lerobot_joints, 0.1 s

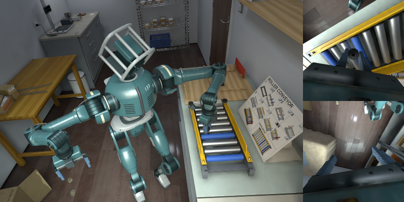R joints 135 100 -111 126 -82 113 -151, 279 -420 202, 0 0 -100, 0 100 0, 110. L joints 94 68 -89 123 -86 93 -103, 371 271 136, 0 0 -100, -36 93 0, 30. Torso joints 345. Base. Camera 964 -299 972, -73 32 -61, 48 87 -12
{"right_j1.pos": 135.2, "right_j2.pos": 100.1, "right_j3.pos": -111.1, "right_j4.pos": 126.4, "right_j5.pos": -81.6, "right_j6.pos": 113.2, "right_j7.pos": -150.6, "right_grip.pos": 100, "left_j1.pos": 93.8, "left_j2.pos": 67.5, "left_j3.pos": -89.4, "left_j4.pos": 123.3, "left_j5.pos": -86.5, "left_j6.pos": 92.6, "left_j7.pos": -103.2, "left_grip.pos": 27, "t1.pos": 344.6, "forward.pos": 0.0, "left.pos": 0.0, "turn_left.pos": 0.0}

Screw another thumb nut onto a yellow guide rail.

{"right_j1.pos": 135.4, "right_j2.pos": 99.9, "right_j3.pos": -110.8, "right_j4.pos": 126.2, "right_j5.pos": -81.1, "right_j6.pos": 113.6, "right_j7.pos": -150.4, "right_grip.pos": 100, "left_j1.pos": 94.5, "left_j2.pos": 55.3, "left_j3.pos": -90.4, "left_j4.pos": 114.2, "left_j5.pos": -86.6, "left_j6.pos": 91.4, "left_j7.pos": -110.8, "left_grip.pos": 0, "t1.pos": 341.8, "forward.pos": -0.2, "left.pos": 0.1, "turn_left.pos": 0.0}
